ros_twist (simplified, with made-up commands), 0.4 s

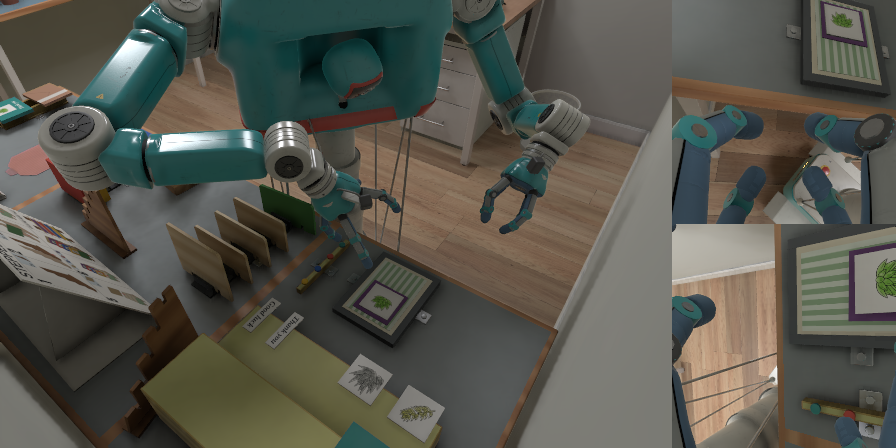R 362 -30 136, -1 57 -82, -22 -80 -55, 110, tips 0 -61 123, 95 0 110, 0 62 124, -93 0 112. L 390 218 99, 36 -66 -66, -11 -73 68, 39, tips 0 26 123, 26 0 123, 0 -26 123, -27 0 123. Camera 930 -203 691, -71 15 -68, 24 97 -3

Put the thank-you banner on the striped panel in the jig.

right_twist: {linear: {x: 0.046, y: -0.064, z: -0.020}, angular: {x: -0.26, y: 0.04, z: -0.29}}
right_gripper: {position: 0.084}
right_thumb: {thumb_x: 0.000, thumb_y: 0.018, thumb_z: 0.000}
right_index: {index_x: 0.000, index_y: 0.000, index_z: 0.000}
right_middle: {middle_x: 0.000, middle_y: -0.038, middle_z: -0.001}
right_ring: {ring_x: 0.000, ring_y: 0.000, ring_z: 0.000}
left_twist: {linear: {x: 0.000, y: 0.000, z: 0.000}, angular: {x: 0.00, y: 0.00, z: 0.00}}
left_gripper: {position: 0.039}
left_thumb: {thumb_x: 0.000, thumb_y: 0.000, thumb_z: 0.000}
left_index: {index_x: 0.000, index_y: 0.000, index_z: 0.000}
left_middle: {middle_x: 0.000, middle_y: 0.000, middle_z: 0.000}
left_ring: {ring_x: 0.000, ring_y: 0.000, ring_z: 0.000}
